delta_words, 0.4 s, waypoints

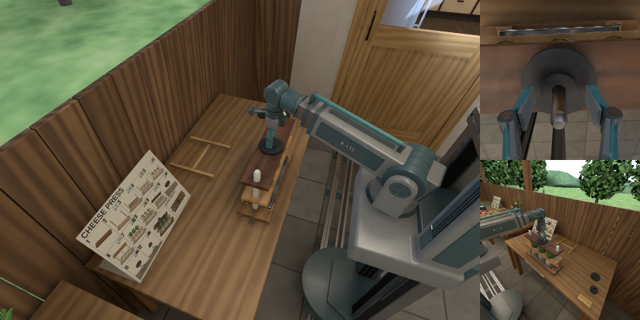R 123 744 813, 0 100 0, 36 0 93, 62. Base. Camera 1030, -1 73 68, 100 1 0

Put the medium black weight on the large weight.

R left 43 up 13 away 68 tipaway 0 close 1 B500499500
